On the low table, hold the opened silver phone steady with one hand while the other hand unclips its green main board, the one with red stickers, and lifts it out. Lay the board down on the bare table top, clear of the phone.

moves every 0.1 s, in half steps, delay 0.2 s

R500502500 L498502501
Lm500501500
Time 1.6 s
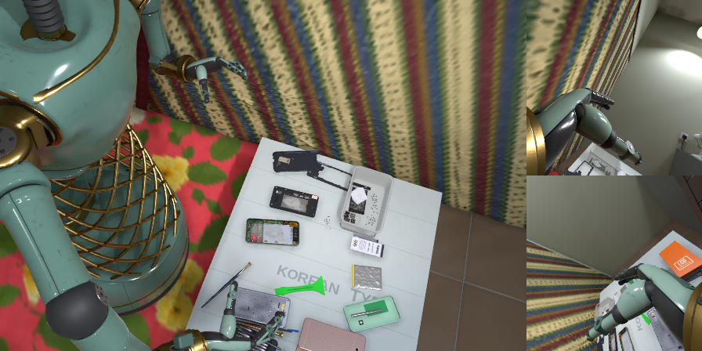C559 R509715319545494589582543462081t513490603i518589604m503590605e450662299 L490721444547496412421543457080t513510603i518411604m503411605e444685481

Li498500500m500516499
Li496500500m500537488
L500504500i496500500m501547468
Li497500500m502536463
Lm501516473
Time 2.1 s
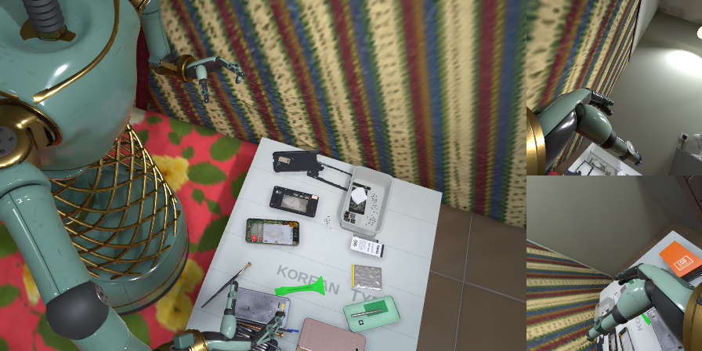C559 R509715319545494589582543461081t513490603i518589604m503590605e450662299 L490721444547496412421543457065t513510603i514411604m504455585e444685481

Lm501504488
Lm500502494
Lm500500496
Rt506503501i500503499m500501500 Lm500500497
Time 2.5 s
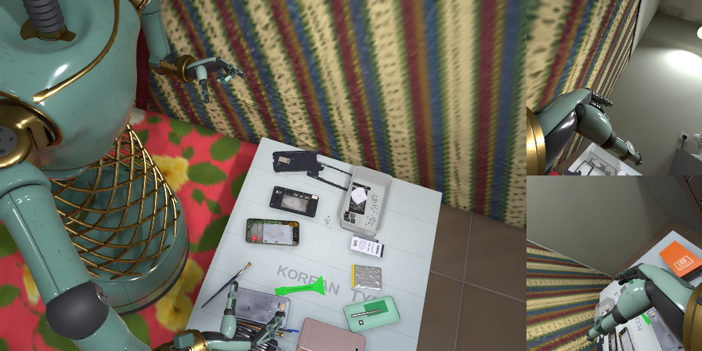C559 R509715319545494589582543461081t513490603i518589604m503590605e450662299 L491721443547496412421543457060t513511603i513411604m505463566e444685481

Rt531522501i501508497m500508499
Rt549548489i503521488m500519496
Rt543570472i504527481m500530487
Rt510576460i504523481m500529483
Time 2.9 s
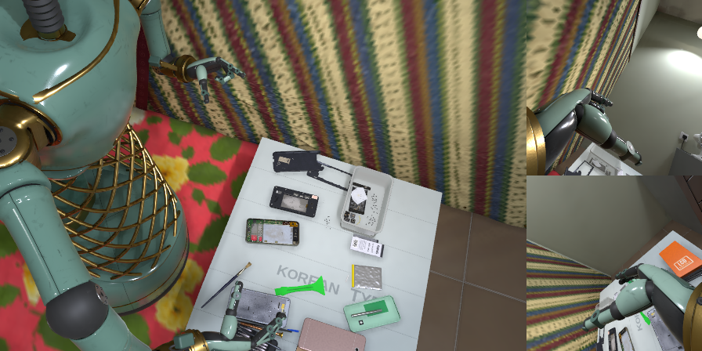C559 R509715319545494589582543461072t553518601i520602598m503603603e450662299 L491721443547496412421543457061t513511603i513411604m505463563e444685481

Rt487556468i502514486m500515489
Ri501505494m500509492
Rt487511495m500505495
Rt493504499 Lt500499500
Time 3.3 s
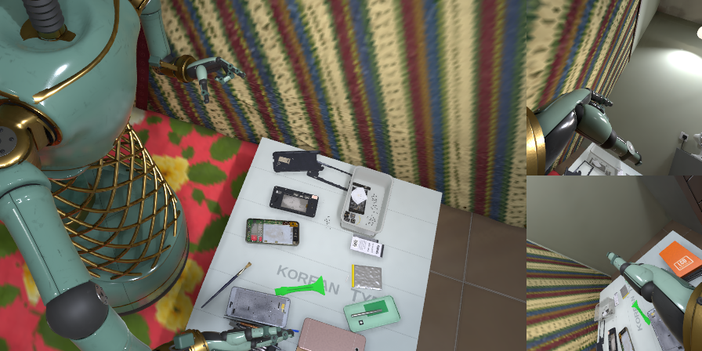C559 R509715319545494589582543461025t552585564i522619584m503626588e450662299 L491721443547496412421543457061t513511603i513411604m505463563e444685481

R498506508497496499500t496502499i500502497 L504488502507502503500t500495501i500504501
R496512521493492497500 L511464503514504508500t500483504i500517504m500500498
R498518534490488495500 L521442499522504512500t500495501i500505501m500500499
R498522546487482494500 L529424494528506516500t500501500i500499500m500500501
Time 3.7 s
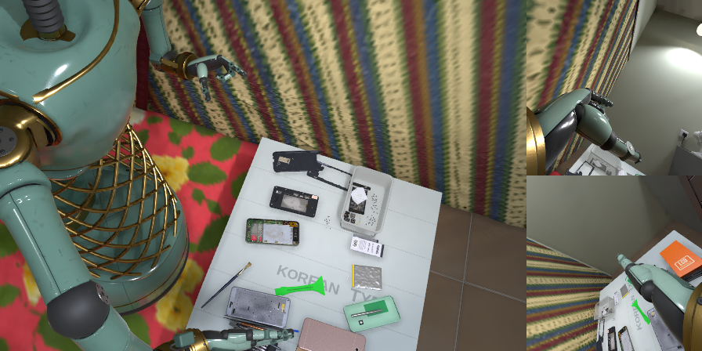C559 R509717322541497591584541463023t546587562i522618585m503629586e451663300 L492716444545505411418543461047t513502606i513420607m505463562e446679485

R497524549485480495500 L532422483527508517500t500501500i500498500m500500501
R497522544485482495500 L532432468525508518500t500487502i500512502m500500498
R497522544487484494500 L536446459526506515500t500498498i500503498m501500500e630404448
R494524548487482494500 L539468445528506516500m500500501
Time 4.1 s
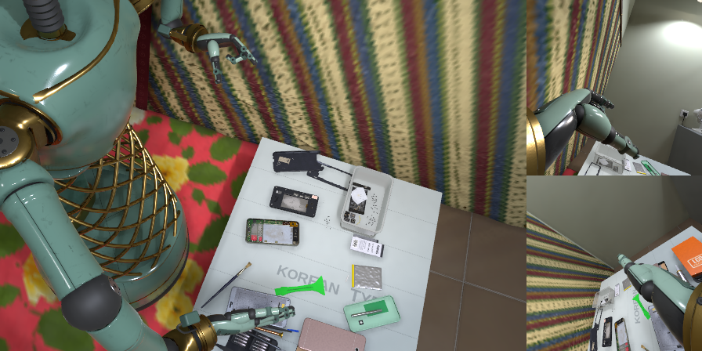C559 R508722333529505596590534471024t546587562i522618584m503629586e454665303 L499701439537530412411537475041t513497607i513424607m505463561e472653488

R494524551484480493500 L539490434530506514500t500505496i500495495m500500501
R496522551484480493500 L532518429531506516500t500498498i500501499
R496524551484480493500 L524540432530508519500t500487500i500512501m500500498
R495524553484480493500 L519554435530508519500t500500498i500502496m499500500
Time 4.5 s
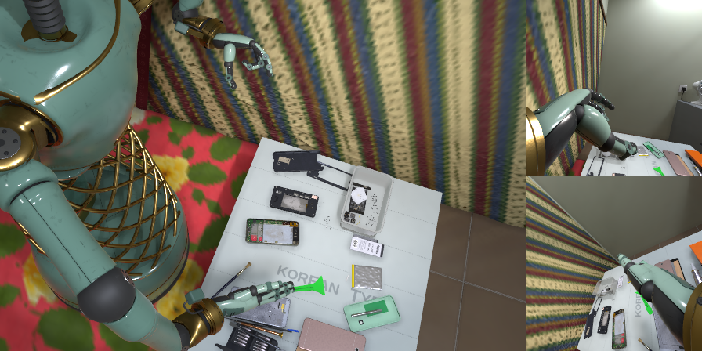C559 R507726343516514598594527480024t546587562i522618584m503629586e458668307 L506700427529551419406532486044t513500603i513422603m505463562e485641478

R496524551484480493500 L515560437532508518500t500501494i500500493m500500501e534522472
R496524551484480493500 L512564439532508518500m500500501e555522445
R495526553485480495500 L510568440529506517500t500499494i500501494
R495526553485480495500 L509570443527506517500t500496494i500503495
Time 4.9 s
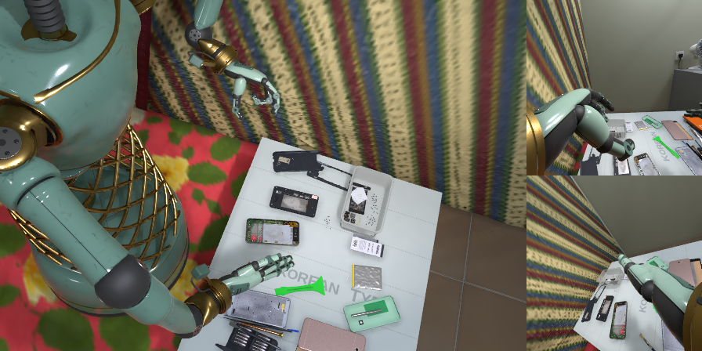C559 R506733356501527596598520494024t546587562i522618584m503629586e462670312 L509716411514574434402518499039t513496598i513426598m505463562e493646471

R497524553484480493500 L508572444522504512500t500493499i500507499m500500499
R497524553484480493500 L504572446510502505500t499500499i499500499m501500500
R495522553484480493500 L503570451t500497496i500502497m500500501
R496520547484482493500 L503564458t500494499i500506498m500500499
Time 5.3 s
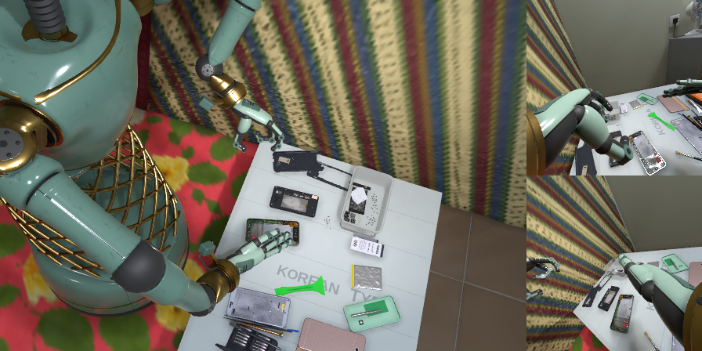C559 R505738367489537592598517505024t546587562i522619584m503629586e466672319 L510730401507582444401511504032t513492595i513431595m505463562e503656453

R496518540486482492500 L502554466t500502500i500499499m500500499
R496514528487484494500 L500540474t500499498i500498500m499500500
R497508518491488496500e512494523 L500528484i500498499m500500501
L500514493
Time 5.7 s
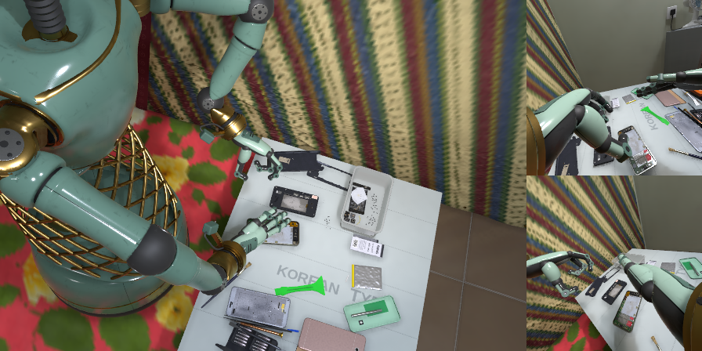C559 R505742375479547585598513517024t546587562i522619584m503629586e468673325 L511742393507582444401511504030t513491594i513431593m505463562e504667443

R499502503 Li500501499
hold
hold
hold
hold
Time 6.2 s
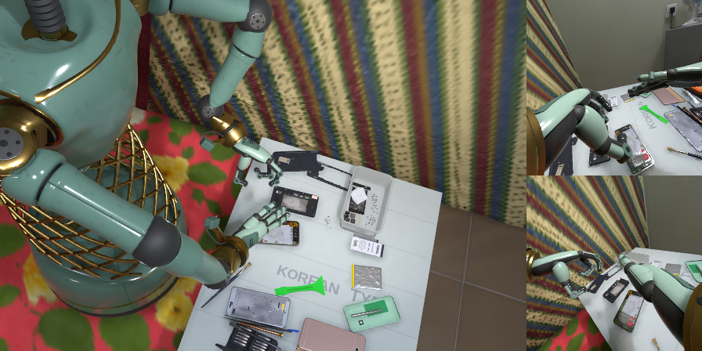C559 R504742376477549584597513519024t546587562i522619583m503629586e469672327 L511743392507582444401511504028t513489591i513432591m505463563e503668442

L497502499
R497502499i500501499
hold
Ri500502498 L500502500
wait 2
R500506500i500501499 L498506501
R500518500e503512501 L498518501e501512502
R498532501e504526500 L497532499e503526501
R499542498e502538499 L499542498e503536501
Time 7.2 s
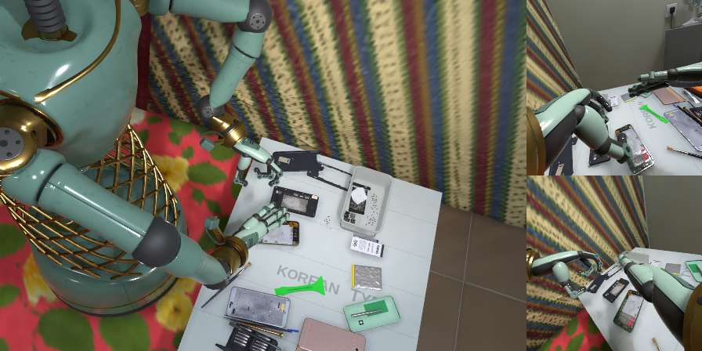C559 R504743376477549584597513519025t546587562i522621581m503629586e469674327 L511744392507582444401511504028t513489591i513432591m505463563e503670442

R499552498e498548504 L500552500e499544498
R500552500e499548506 L500552500e499544498
R498548501e499544503 L499548498e500540500
R499540498e502536499 L499540498e503534501
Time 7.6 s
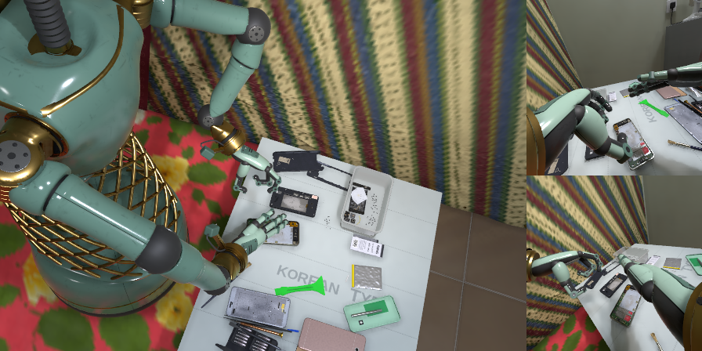C559 R504753376477549584597513519025t546587562i522621581m503629586e469685328 L511754392507582444401511504028t513489591i513432591m505463563e503680442

R499540498e502536499 L498540501e503534501
R500542500e502536499 L498542501e501534502
R500542500e502538499 L500542500e501536502
R498542501e502536499 L500542500e503534501
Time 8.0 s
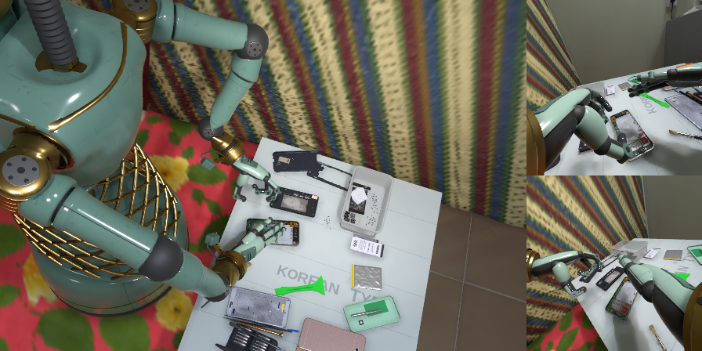C559 R504762376477549584597513519025t546587562i522621581m503629586e469694328 L511763392507582444401511504028t513489591i513432591m505463563e503689442

R498542501e502536499 L500542500e503536501
R500540500e503536498 L499540498e501536502
R499532498e504526495 L499532498e505530504
R499520498e506514494 L500520500e504516502
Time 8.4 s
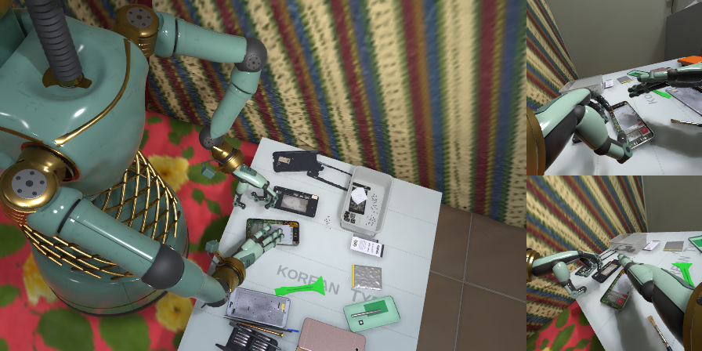C559 R504772376477549584597513519025t546587562i522621581m503629586e469703328 L511773392507582444401511504028t513489591i513432591m505463563e503698442

L498508501e503502501
Le501496502
R498502501
hold
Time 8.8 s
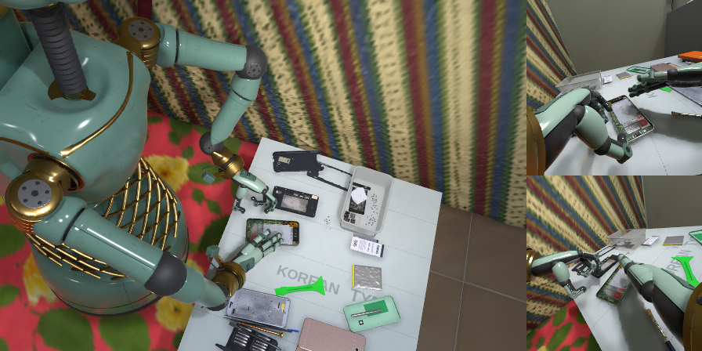C559 R504775376477549584597513519025t546587562i522621581m503629586e469705327 L510776392507582444401511504028t513489591i513432591m505463563e503700442

hold
R499512506 L501506490508498502500
R498520513 L502512480518498506500
R499522510 L502518473522498505500
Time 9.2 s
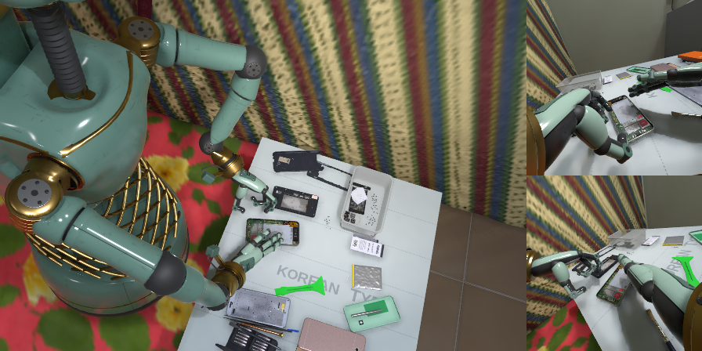C559 R504776377477549584597513519025t546587562i522621581m503629586e469706328 L511776391506584446401510504028t513489591i513432591m505463563e503700441

R500522504 L501522471525498506500
R498520501 L501526476523498514500
R496516500 L501526483517500520500
R497512499 L501520490510500513500
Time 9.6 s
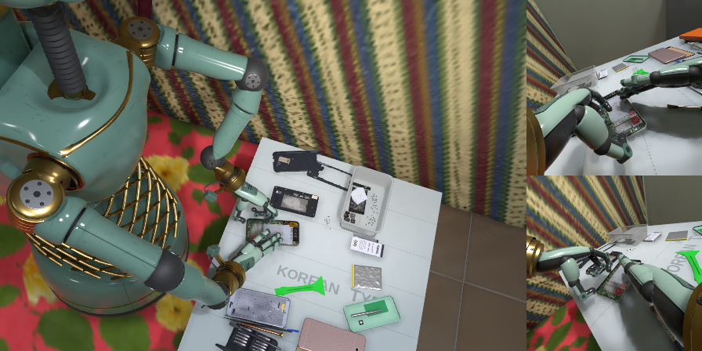C559 R504780378477549584597513519025t546587562i522621581m503629586e468711331 L511781386501592461400502503028t513489591i513432591m505463563e504699431

R497510499 L500516496505500504500
R497508499 L499516498503500501500
Rm497499501 L500514500
L500508500
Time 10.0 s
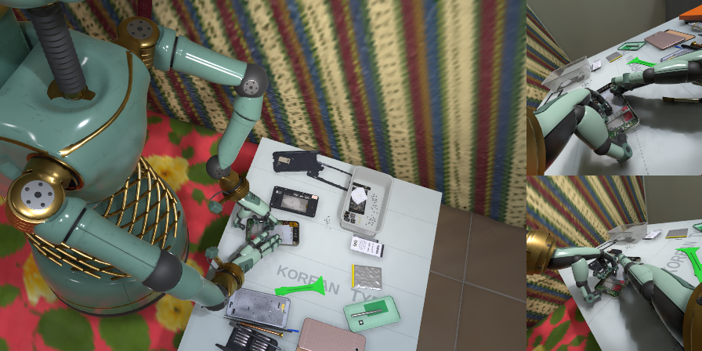C559 R504781378477549584597512519025t546587562i522621581m506630585e467713331 L511785385495594466400496504028t513489591i513432591m505463563e504700428

Rm496498502
Rm495498502
hold
Rm494498502 Lt500497500i500504501
L496504500t500494500
Rm493498502 Li500505501
L496504500503502501500i501505501
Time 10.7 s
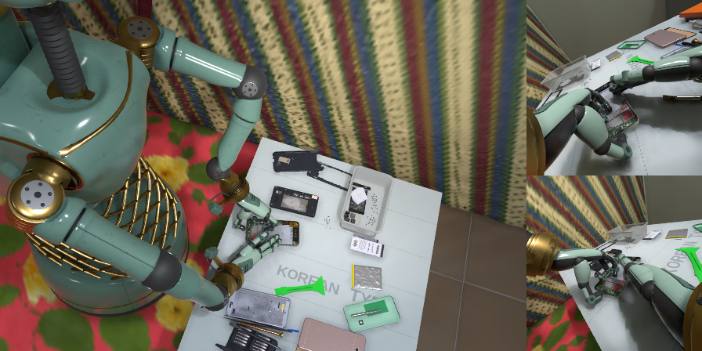C559 R504781378477549584597512519025t546587562i522621581m506629585e467713331 L511785385496594466400497503025t513487591i513435591m505463563e503700428

Rm493498502 L496504500t500501500i500501500
Rm493498502 L496504500500500500500t500498499i500504499m500500498
Rm492498502 L496504500497500499500i500503499m500500497
Rm492498503 L496502500497500495500t500497499i501505499
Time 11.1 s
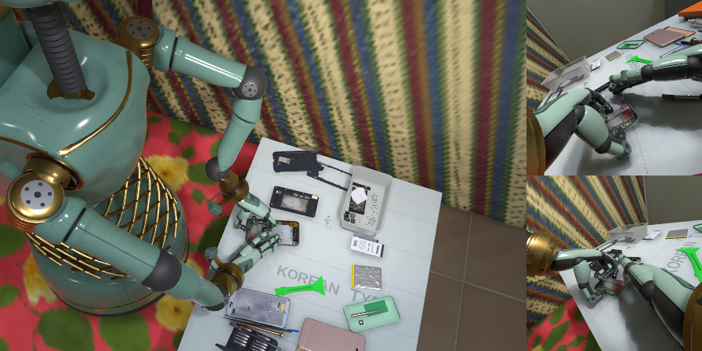C559 R504781378477549584597511519025t546587562i522621581m505629585e467713331 L511785385496594467400497504023t513486591i514436591m505463563e503700427

L498500501499500491500m500500497
Rm492498502 L498500501500500488500
R497506499m492499501 L498500501499500487500i500503500m500500499
Rm491499501 L498500501499500491500t500499500i499500500m500500501
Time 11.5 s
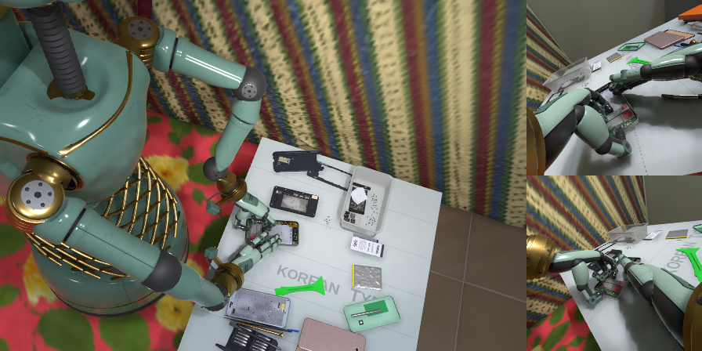C559 R504781378478549584598511519025t546587562i522621581m505629586e467713331 L510785385501594466400503504021t514485590i514438591m505463558e503702427

L500498500501500497500t500501500i500498500
Rm491499500 L502496499501500509500i500498500
Rm491499500 L504496500500500516500
L507498500499500514500m500500501
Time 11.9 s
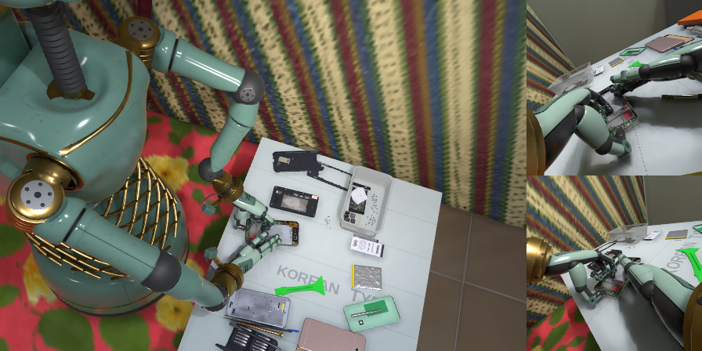C559 R504781378478549584598511519025t546587562i522621581m505629586e467713331 L510784385504594466400506504022t514485590i514437591m505463559e503701427

Rm490498500 L506500499500500507500i500499500m500500502
Rm490498501 L504500500m500500502
Lm500500502
Rm490498501 L500502500
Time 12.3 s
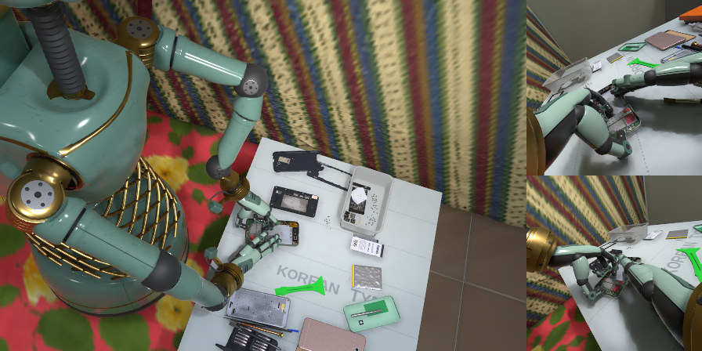C559 R504781378478549584597511520025t546587562i522621581m504629585e467713331 L512783385496594466400497504023t514486590i514435592m505463561e504699428

hold
Rm490497502 Lt500501500
L497506499
L494510499
L496510498
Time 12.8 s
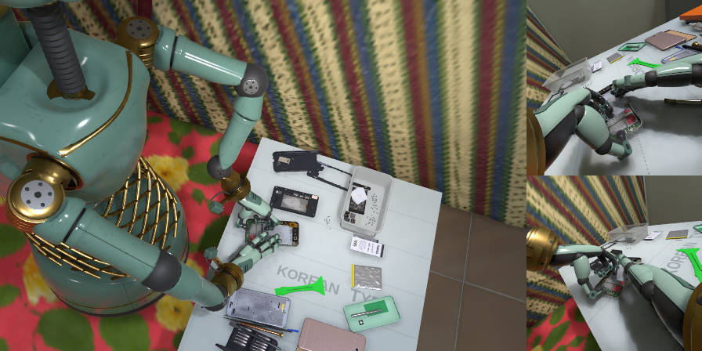C559 R504781378478549584597511520025t546587562i522621581m504629585e467713331 L511784385496594466400497504024t514486590i514435592m505463562e504699428

L499508498501500502500t500496500i500504500
L499508498503500501500i500505500
L500508500504500500500t500496501i500505500
Rm490497503 L500508500504500500500i501504500
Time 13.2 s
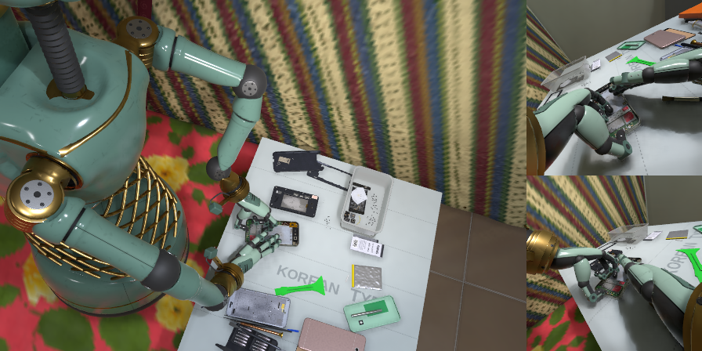C559 R504781378478549584597511520025t546587562i522621581m504629585e467713331 L511785384495594467400496504021t514484590i514439592m505463562e504699427

L500508500504500500500t499500501i500501500
R500506500 L500508500502500499500t499498500i500504498m500500499
L500506500497500499500t499497500m500500497
Rm490498502 L500502500494500499500
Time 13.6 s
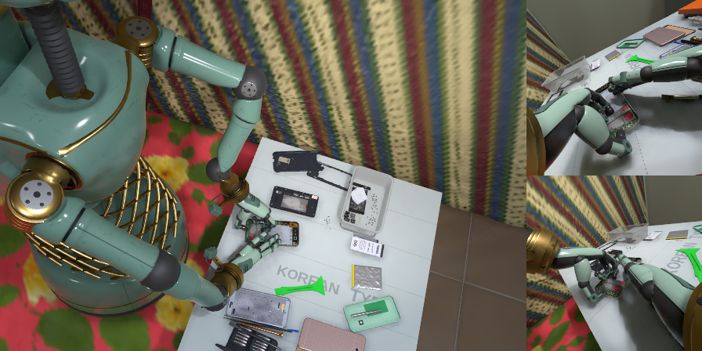C559 R504781378478549584598510520025t546587562i522621581m503629586e467713331 L511785385495595469400496504020t514484590i514439592m505463562e504699426

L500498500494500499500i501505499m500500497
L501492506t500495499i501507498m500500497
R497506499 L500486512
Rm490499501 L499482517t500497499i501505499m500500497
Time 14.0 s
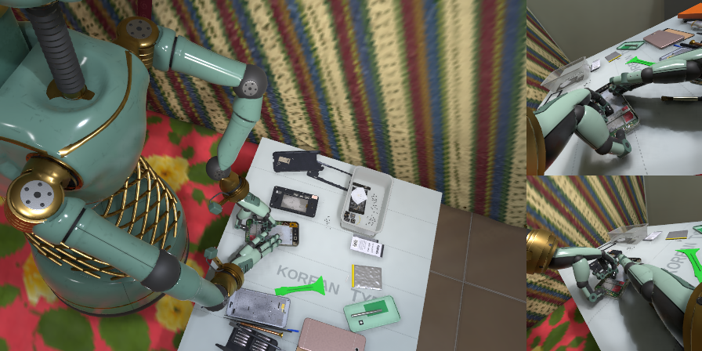C559 R504781378478549584598510519025t546587562i522621581m504629586e467713331 L511784385495594466400497504020t514484591i514439592m505463558e504698428

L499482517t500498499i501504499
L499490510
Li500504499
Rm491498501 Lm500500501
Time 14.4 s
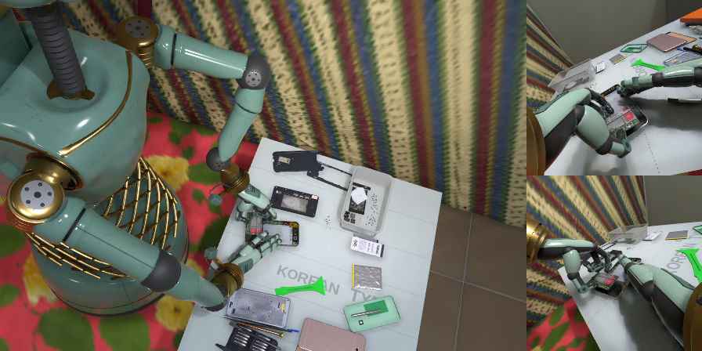C559 R504781378478549584598510519025t546587562i522621581m504629586e467713331 L511780388495594466400497504020t514484591i514439592m505463555e505695431

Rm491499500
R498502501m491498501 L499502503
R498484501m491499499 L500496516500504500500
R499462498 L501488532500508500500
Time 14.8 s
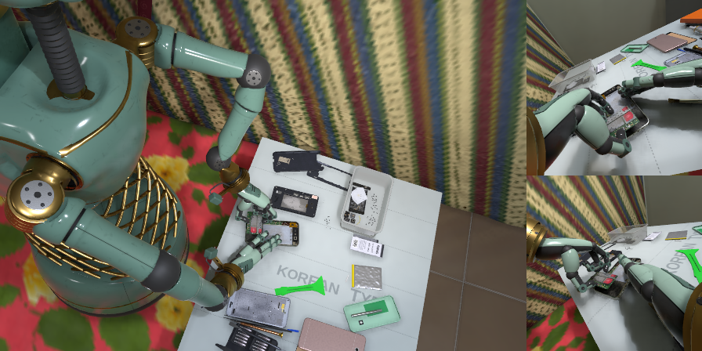C559 R504781378478550584598510519025t546587562i522621581m503628587e467713331 L511780388495594466400497504020t514484591i514439592m505463556e505695431

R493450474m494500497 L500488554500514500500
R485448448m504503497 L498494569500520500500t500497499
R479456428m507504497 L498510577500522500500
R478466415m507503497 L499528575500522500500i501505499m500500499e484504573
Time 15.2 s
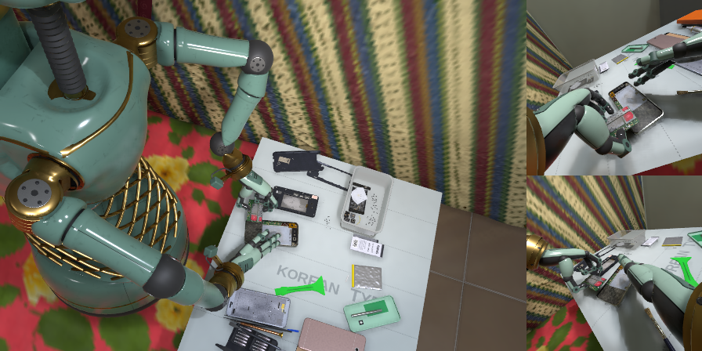C559 R503771372478550584597512519023t546587562i522621581m495625589e469701323 L511777399492594467401497515020t514484591i514439592m505463556e506691442

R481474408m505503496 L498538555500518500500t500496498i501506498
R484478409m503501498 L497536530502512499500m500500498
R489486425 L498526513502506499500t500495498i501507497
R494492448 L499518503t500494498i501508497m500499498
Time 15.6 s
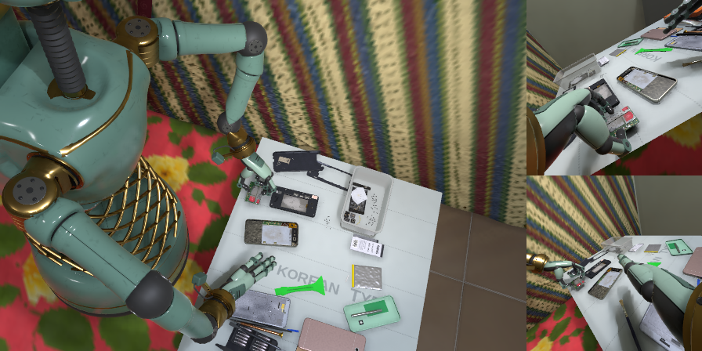C559 R499764353478549584597513519025t546587562i522621581m503629586e465694313 L511784411488594468404497528019t514483591i514439592m505463555e503694452

R497496472 Lt500496499i501506498
Lt499497499i500505499
Lt499496499
Li501506499
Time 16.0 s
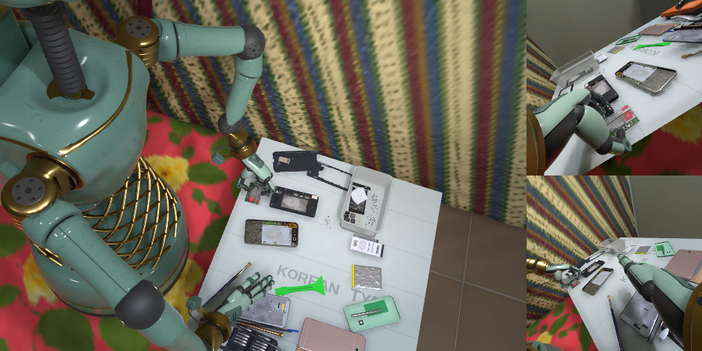C559 R498763346477549584597513519025t546587562i522621581m504629585e463693311 L511786411488594468404497529020t514484591i514439591m505462553e502696452

Lt500495498i501507498
Lt500494498
hold
R500504500
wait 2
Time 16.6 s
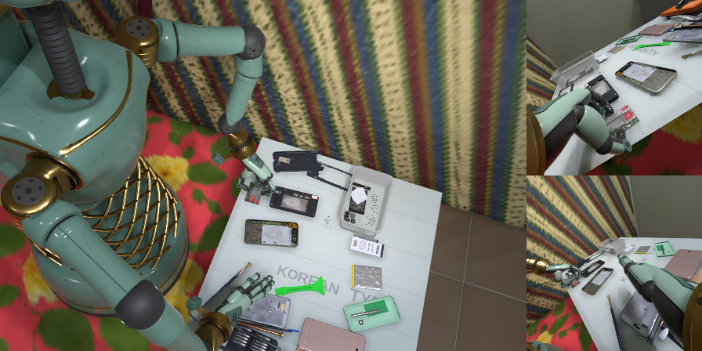C559 R498763346477549584597513519025t546587562i522621581m504629585e463694311 L511786411488594468404497529020t514484591i514439591m505462553e502696452

hold
Lt500497499i501504499
Lt500499500i500501500
Lt500502500i500498500
Lt499503500i499497500
Lt499504500i499496500
hold
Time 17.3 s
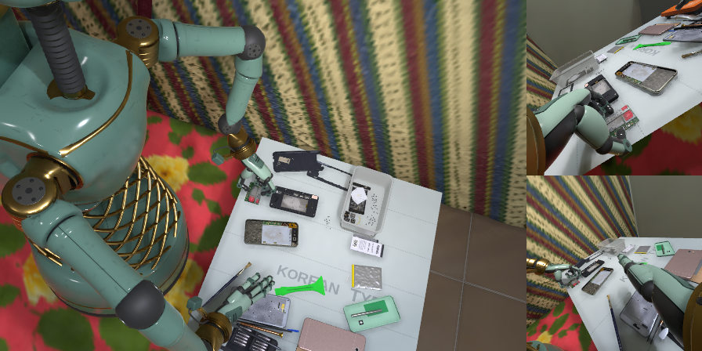C559 R498763346477549584597513519025t546587562i522621581m504629585e463694311 L511786411487594469404497529022t514485591i514438591m505462553e502696452

Lt500501500
hold
L500496500t499503500i500495500m500501503
L500484500i500494500m500501506
L498466504494500501500t499502500i499497500m500501506
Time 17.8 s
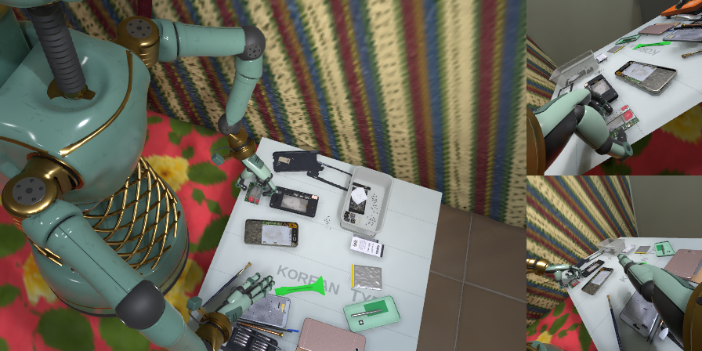C559 R498763346477549584597513519025t546587562i522621581m504629585e463694311 L511785411487594468404497529027t514488591i513434591m505462554e502696452

L494442509484500500500m500500505
L489428513475500501500i500501500m500500504
L484424517472500501500
L483436518474500500500
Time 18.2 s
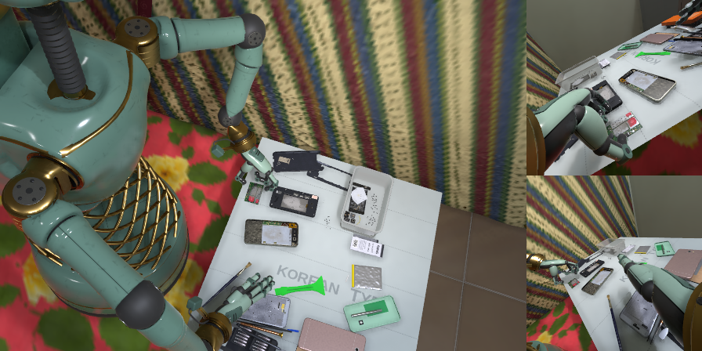C559 R498763346477549584597513519025t546587562i522621581m504629585e463694311 L510776413487591461404499529030t513490591i513431591m505463560e499687462

L485454514479500501500
L492474510488502500500
R500502500
L498502501498500501500
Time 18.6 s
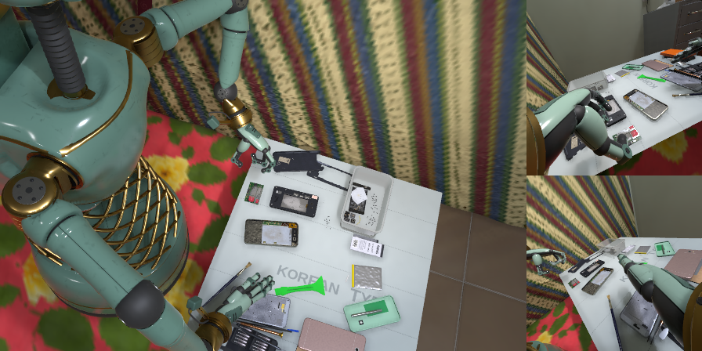C559 R498763346477549584597513519025t546587562i522621581m504629585e463694311 L507762416487583446404503529030t512490591i513431591m505463562e490683475

hold
hold
hold
hold
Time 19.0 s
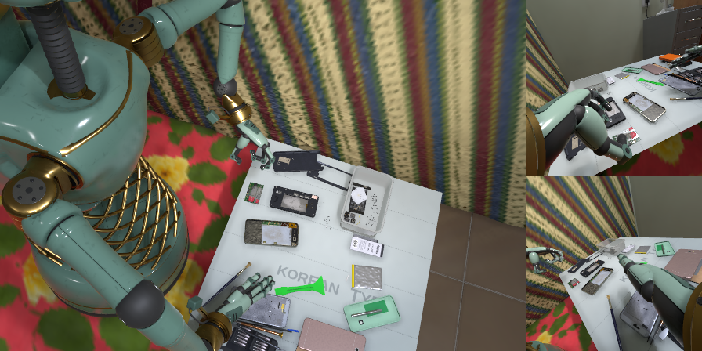C559 R498763346477549584597513519025t546587562i522621581m504629585e463694311 L507762416486583445404503529030t512490591i513431591m505463562e489683476

hold
hold
hold
hold
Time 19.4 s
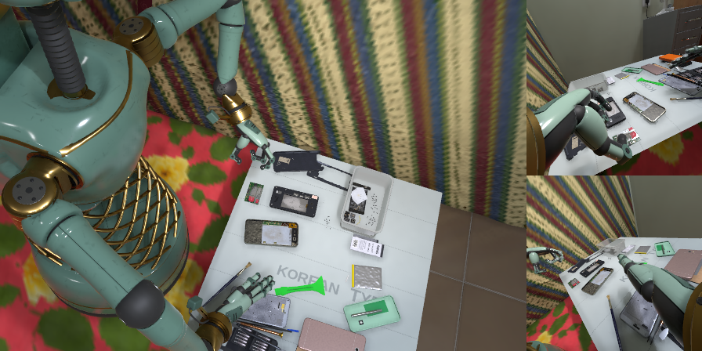C559 R498763346477549584597513519025t546587562i522621581m504629585e463694311 L507762416486583445404503529030t512490591i513431591m505463562e489683476

hold
hold
hold
hold
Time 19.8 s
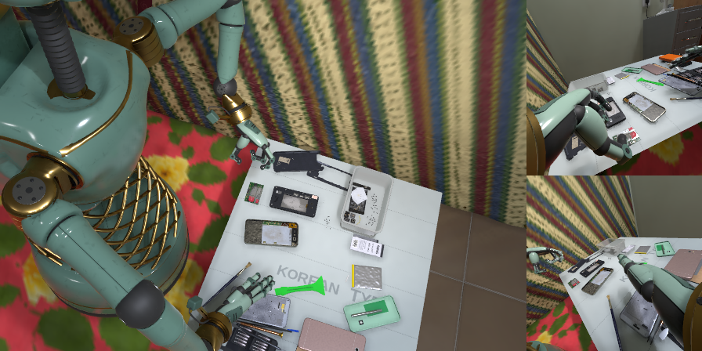C559 R498763346477549584597513519025t546587562i522621581m504629585e463694311 L507762416486583445404503529030t512490591i513431591m505463562e489683476

done
